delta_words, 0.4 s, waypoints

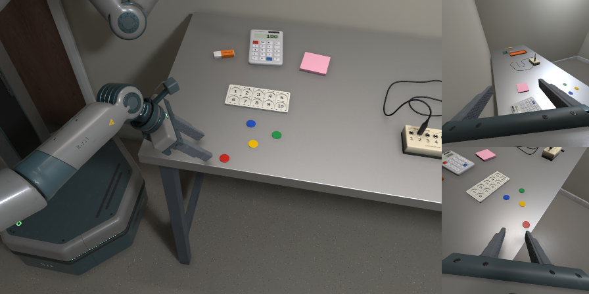R -47 787 600, 57 80 19, 32 0 -95, 54. L 90 564 1054, 81 42 -40, -42 -5 -91, 128. Camera 1619, 0 80 60, 100 0 0

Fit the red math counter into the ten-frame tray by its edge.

R right 52 up 5 near 16 cw 1 L right 0 tipaway 0
